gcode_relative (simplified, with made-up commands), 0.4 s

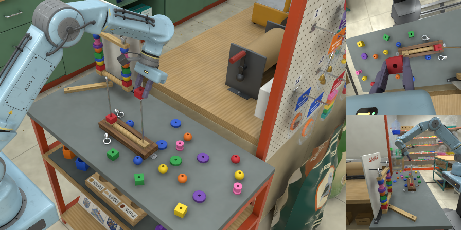R 562 -50 260, -49 0 -87, 0 100 0, 29. Camera -66 -765 963, 57 51 -65, 68 -73 2

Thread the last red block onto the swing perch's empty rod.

G91 G1 X-0.4 Y0.5 Z-8.7 A0.0 B0.0 C0.0 S0.0
